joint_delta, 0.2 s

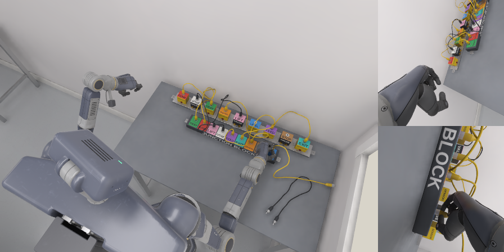R joints 70 29 -70 74 10 -13 -53, 622 -428 50, 61 -68 -41, 76 65 6, 1, tips 17 37 106, 18 61 107, 6 46 62, -10 43 55, -22 42 51. L joints 48 45 -32 103 48 -96 -35, 521 290 228, 23 14 -96, -77 64 -9, 10, tips 17 -29 106, 17 -65 108, 6 -43 74, -10 -40 66, -22 -39 60. Torso joints 640. Base. Camera -15 -319 1236, 42 24 -87, 45 -89 -3

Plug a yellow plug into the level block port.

R499500502501499502500499t501506497i501493497m500500500r500500500l500500500 L500499500500500500499501t499500500i500500499m500500501r500500500l501499499 B500500500
